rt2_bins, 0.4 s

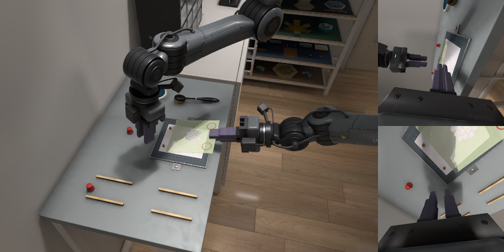R 440 -131 78, 10 -1 -100, -41 91 -5, 20. L 258 -96 46, 85 -49 -21, -18 11 -98, 0. Base. Camera 498 385 641, -23 -65 -72, -94 33 0

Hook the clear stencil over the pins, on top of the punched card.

0 105 107 129 134 136 76 202 128 128 128 128 127 126 255 128 128 128
